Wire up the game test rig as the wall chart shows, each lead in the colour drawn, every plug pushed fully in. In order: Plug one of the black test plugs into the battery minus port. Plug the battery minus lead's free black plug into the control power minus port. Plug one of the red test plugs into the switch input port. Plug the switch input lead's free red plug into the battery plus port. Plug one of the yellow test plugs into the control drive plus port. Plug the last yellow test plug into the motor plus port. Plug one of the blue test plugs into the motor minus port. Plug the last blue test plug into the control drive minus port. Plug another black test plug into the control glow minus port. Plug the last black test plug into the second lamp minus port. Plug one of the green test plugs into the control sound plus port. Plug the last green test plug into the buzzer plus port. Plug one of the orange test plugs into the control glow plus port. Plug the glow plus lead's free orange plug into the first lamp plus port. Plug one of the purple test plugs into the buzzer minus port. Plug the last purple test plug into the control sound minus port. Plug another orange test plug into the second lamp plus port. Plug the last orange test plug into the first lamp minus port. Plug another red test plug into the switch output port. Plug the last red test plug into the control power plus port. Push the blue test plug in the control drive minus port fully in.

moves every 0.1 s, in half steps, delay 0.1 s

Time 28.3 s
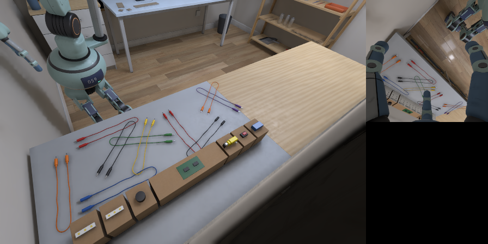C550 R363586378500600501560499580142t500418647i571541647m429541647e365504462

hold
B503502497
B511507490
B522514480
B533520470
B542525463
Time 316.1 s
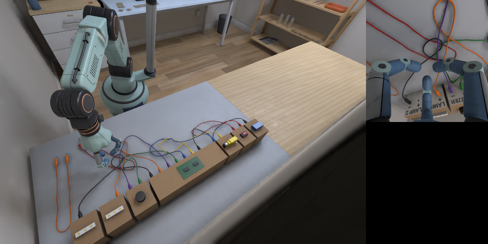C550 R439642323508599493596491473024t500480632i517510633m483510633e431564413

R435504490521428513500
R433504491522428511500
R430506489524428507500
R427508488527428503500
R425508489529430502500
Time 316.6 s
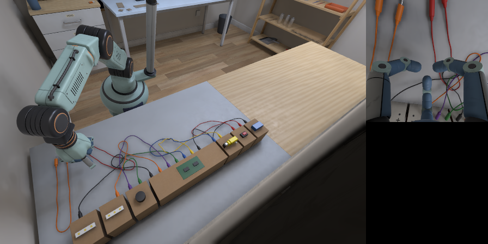C550 R418643321494598517589498546024t500480632i517510633m483510633e424579396

R427510493527436499500
R434514493523446496500
R447516495517464497500
R461516499511482499500
R480510502504492500500
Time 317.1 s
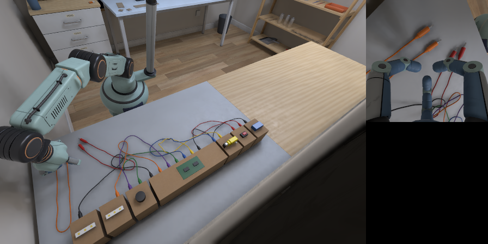C550 R401645319485594531559484579024t500480632i517510633m483510633e418590387

hold
hold
hold
R495520507500502500500
R491540517500504500500
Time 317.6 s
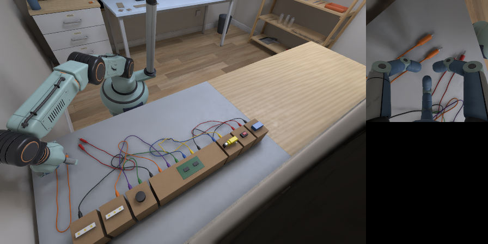C550 R399646320484593532556482581024t500480632i517510633m483510633e417591386

R490542519
R494534515
R496526509
R498518505
R497510504
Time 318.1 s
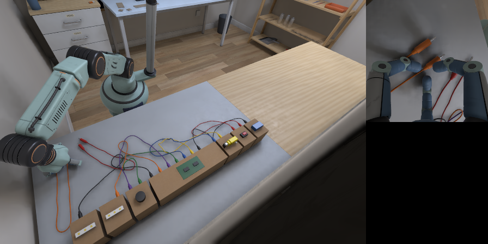C550 R397656324485593533557482580024t500480632i517510633m483510633e418587389

R498506501
Ri501500501
hold
hold
Ri501500502
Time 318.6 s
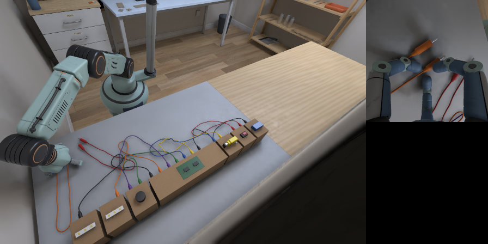C550 R397657324484593532557482580024t500480632i517510632m483510632e418587389

Rt500502501i500499502m501499501
R500506500t500505500i497498501m504497500
R500508500
Rt500505500i496498501m504497500
Rt500504500m504498500
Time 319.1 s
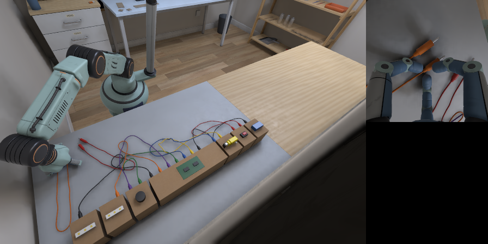C550 R397657324484593532557482580018t500484632i516509632m486508633e418587389

Rt500504500m504498500
Rt500504500i501500501m505498500
Rt500504500m504497500
Rt500499500m504497500
Rt500500499i501500501m500499500
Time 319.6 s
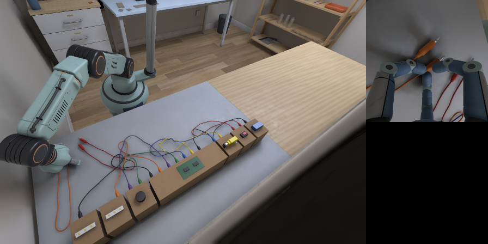C550 R397657324484593532557482580010t500490633i516510631m492505633e418587389

R500508500500500500500t500502498i498498499m503498497
Rt500504498i496497499m504497496
hold
hold
Rm504497497
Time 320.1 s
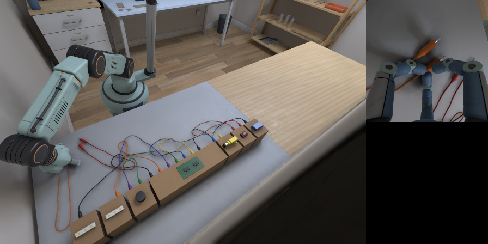C550 R397657324484593532558482580009t500490632i515509630m493505632e418587389

hold
hold
hold
hold
hold
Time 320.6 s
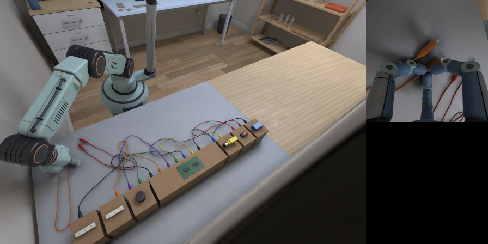C550 R397657324484593532558482580007t500490632i513507629m493505632e418587389

hold
hold
hold
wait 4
R500502500
R500498500
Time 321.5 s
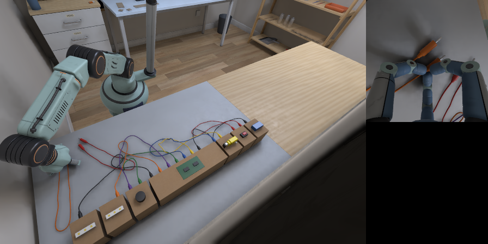C550 R397657324484593532557482580006t500490632i513507629m493505632e418587389

R500490500
R500482500
R500474500i501501501m503497498
R500466500
R500464500
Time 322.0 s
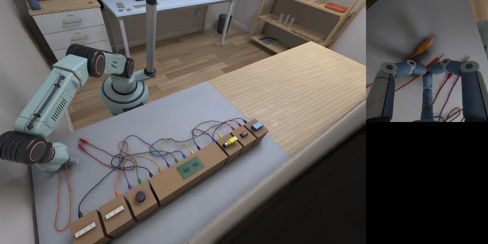C550 R397653324484593532557482580006t500490632i513507630m493505633e418586390

R500466500t500502499
R500476500
Rm502497498
hold
hold
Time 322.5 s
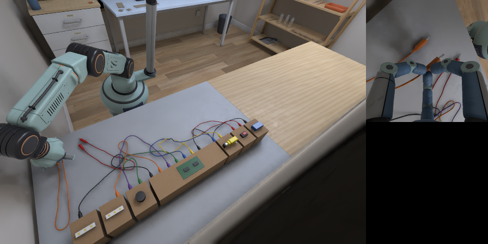C550 R397646324484593532558482580007t500490632i513507630m493505633e417585390

R513488490497510502500
R525478479491524505500t500503499i499500500m503497497
R533480473483548507500
R535488472475566509500t500503498m504496496
R533494473474574507500t500503498
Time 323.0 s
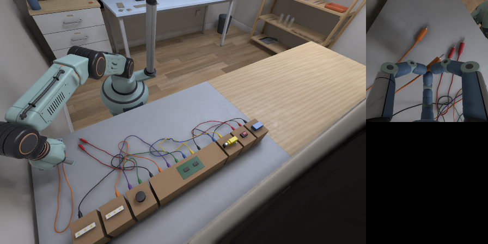C550 R402643319488595527577492563006t500491633i513508630m493506633e418587389

R534496474473578506500t500504497i498499499m505495495
R529498475476578502500i497498499m506494495
R529500477478578501500t500505496i497498498m507494494
R526500476480578497500t500506496i497498498m508493493
R529500477481580495500t500507495i496498497m509493492
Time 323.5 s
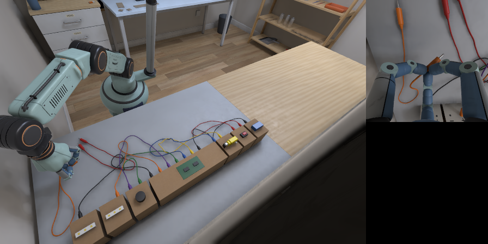C550 R412642311498600509599503489004t500491632i510506629m494506633e420583392

R526502476482582492500t500507496i497498499
R527502478483580491500
R525502479486578487500i498499500
R524502477487578484500
R524502477488578482500
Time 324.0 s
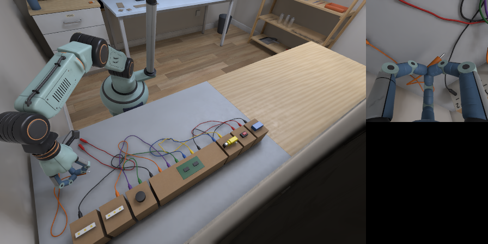C550 R418643305507600494570491429002t500492632i509504628m494507633e421579395

R526502476490578478500t500507496i498499499m509491492
R528504475492578477500
R528506475493578474500
R529506475495578471500
R528504473497572470500
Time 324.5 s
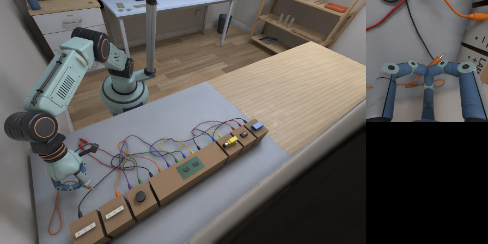C550 R427644297518595476493477403002t500493632i509504628m494507633e423575399

R527508471497566470500
R527508474497556474500
R523508476498538480500
R520508478499520489500
R511504487500510496500t500506496i498500500m508491493
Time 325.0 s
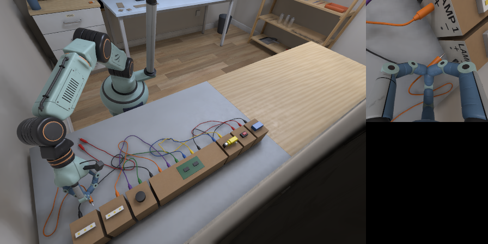C550 R434646290523591465448482417002t500493632i509504628m495507633e424577398

R504500495t500505497i500500501m507492494
hold
Ri499500500
hold
R503500498503504501500
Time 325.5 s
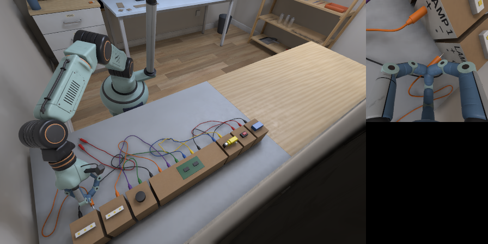C550 R434646289523591465446482418002t500492633i509504629m495507634e424577397

R507502496505510502500
R510502492507512501500
R508502493507510501500
R503504494505506502500
R500508491
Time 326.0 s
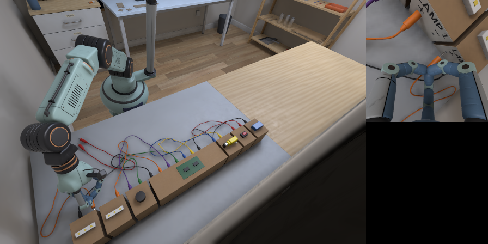C550 R436647288520593468440486421002t500492633i509504629m495507634e425580395

R500508491
R499508494
R497508495
R499506494
R502502495
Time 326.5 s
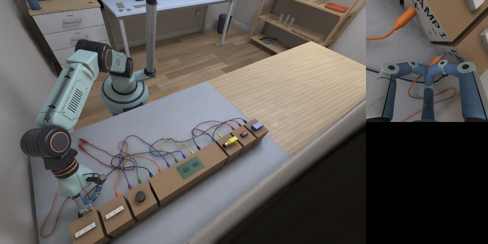C550 R435649286519593469440486421002t500492633i509504629m495507634e425583393

R506498494
R508496493
R508498493
R506498494t500507495i498500499m509491492
R504500495t500508495i497499498
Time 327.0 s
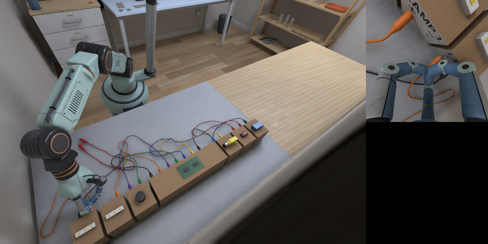C550 R436649285519593469440486421002t500492633i509504629m494507634e425584391

Rm510490491
Ri497499498
R503500496499500498500t500510494i495498497m512489489
R504502495488500491500t500515489i488494491m519486481
R505502493477500483500t500518485i485492487m522484476
R505500493470500480500
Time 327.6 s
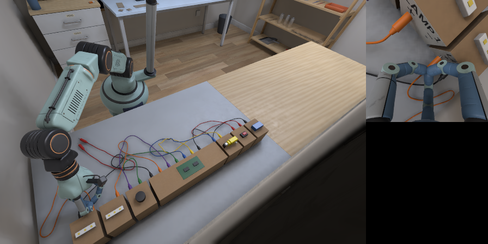C550 R437649285522591466439485422001t500493633i508504629m494507634e425583393

R506500490469500481500m522483476
R508500489469500481500
R506502490472500483500
R505500488482500489500
hold
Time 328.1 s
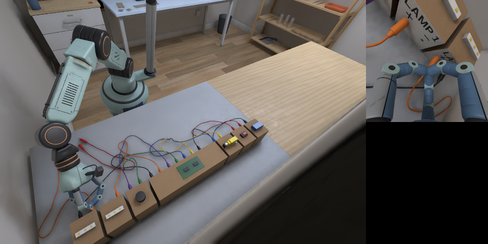C550 R438649283537573443436475427000t500493632i507503628m495508634e424574400

R504498491
R503500494
R502500495
hold
hold
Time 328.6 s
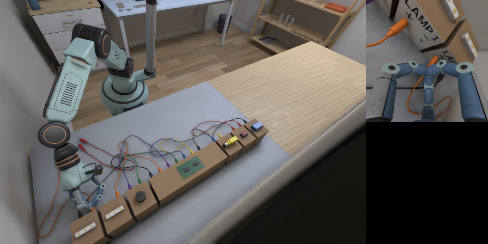C550 R438649283538572442436475427000t500493632i507503628m495508634e424573401

R501500497t500515488i487494489m520485479
R500500500t500504494i496499496m508492489
R498498501t500491500i506504502m494500497
R496496505t500487502i510507504m488503499
R492496511t500486503m486504501
R488494516500502500500t500493501m487504502
